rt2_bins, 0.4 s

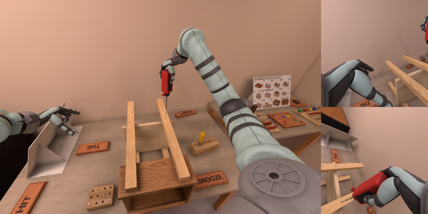R 533 -365 1273, 0 0 -100, 99 16 0, 37, tips 13 16 104, 18 65 105, 3 66 105. L 548 46 1188, -6 -60 -79, -95 29 -15, 60, tips 13 10 103, 13 -88 104, 5 -36 62. Base. Head -31 35. Camera 80 -47 1524, 68 -42 -60, -52 -85 1

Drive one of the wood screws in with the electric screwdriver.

0 128 128 120 129 128 128 186 128 128 128 128 128 128 128 128 128 128 128 128 128 128 128 65 128 128 128 128 128 128 128 128 128 128 128 128 128 128
